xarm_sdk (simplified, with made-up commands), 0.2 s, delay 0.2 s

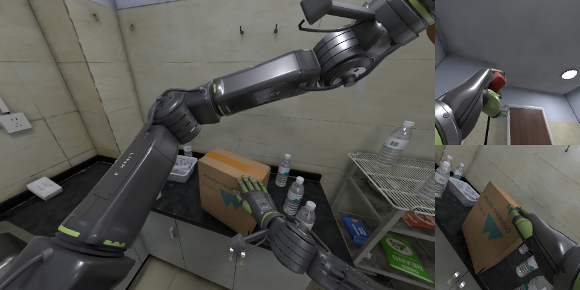R 443 114 1038, 37 29 -88, 70 55 47, 30, tips 55 104 74, 27 144 97, 4 154 102, -18 145 97, -40 123 85. L 303 -137 1607, -65 -74 15, -29 6 -96, 9, tips -3 -24 121, 22 -57 73, 12 -38 64, -8 -35 63, -20 -33 62. Base. Head 29 28. Camera 102 43 1464, 77 42 -47, 48 -88 0
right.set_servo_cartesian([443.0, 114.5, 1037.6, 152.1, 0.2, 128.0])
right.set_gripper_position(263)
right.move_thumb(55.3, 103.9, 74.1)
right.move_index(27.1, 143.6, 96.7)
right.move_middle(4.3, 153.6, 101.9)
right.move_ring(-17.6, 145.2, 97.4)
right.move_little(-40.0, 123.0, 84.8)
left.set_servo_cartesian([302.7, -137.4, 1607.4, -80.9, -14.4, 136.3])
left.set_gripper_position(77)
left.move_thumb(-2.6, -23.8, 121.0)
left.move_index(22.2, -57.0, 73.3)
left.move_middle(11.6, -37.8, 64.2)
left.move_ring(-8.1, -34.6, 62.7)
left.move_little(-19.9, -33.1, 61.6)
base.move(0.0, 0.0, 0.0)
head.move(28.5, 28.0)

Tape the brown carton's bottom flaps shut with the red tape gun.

right.set_servo_cartesian([442.9, 113.4, 1027.4, 154.8, -0.4, 127.9])
right.set_gripper_position(127)
right.move_thumb(55.2, 104.0, 74.0)
right.move_index(27.0, 143.3, 97.1)
right.move_middle(3.6, 141.6, 113.0)
right.move_ring(-17.7, 139.0, 103.4)
right.move_little(-39.9, 122.6, 85.3)
left.set_servo_cartesian([311.2, -107.2, 1630.8, -67.4, -21.6, 118.0])
left.set_gripper_position(72)
left.move_thumb(-3.7, -25.0, 121.2)
left.move_index(22.3, -57.6, 71.7)
left.move_middle(12.2, -39.6, 57.7)
left.move_ring(-8.5, -35.5, 57.3)
left.move_little(-19.6, -33.7, 58.3)
head.move(28.4, 28.0)
